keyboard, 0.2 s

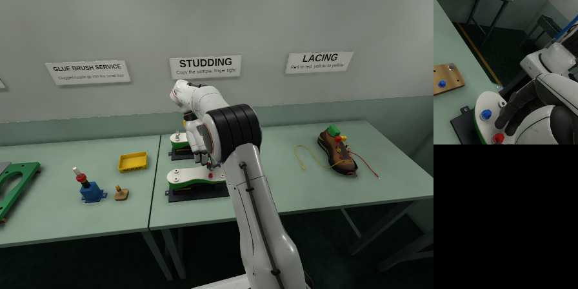R -32 613 581, -2 100 0, 56 1 -83, 22, tips 22 45 177, 33 88 178, 9 88 178, -14 57 94, -30 55 85. Base. Camera 761, 0 67 75, 100 0 0

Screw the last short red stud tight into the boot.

> q23
